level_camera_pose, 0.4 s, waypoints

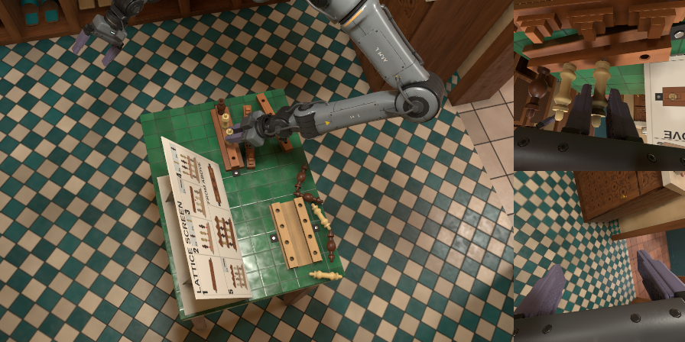R -409 1235 884, -60 64 -48, -66 -73 -15, 94. L 30 1265 642, -68 72 15, -24 -2 -97, 22. Base. Camera 2156, 8 92 38, 100 -8 0
R398809471440564452434427485094 L508816410432572515476498403022 B500500500

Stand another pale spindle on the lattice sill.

L508817411432572515476498403042
